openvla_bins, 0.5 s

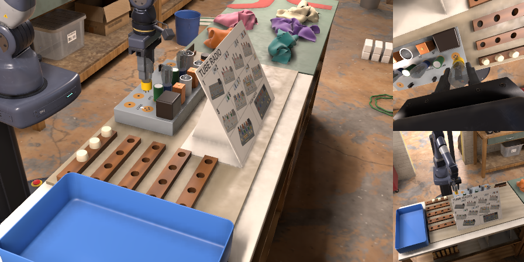R -145 -170 1208, -4 82 57, -36 52 -78, 37. Base. Camera 750, 4 -82 -57

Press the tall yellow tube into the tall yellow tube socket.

127 128 141 128 128 128 0 128 128 128
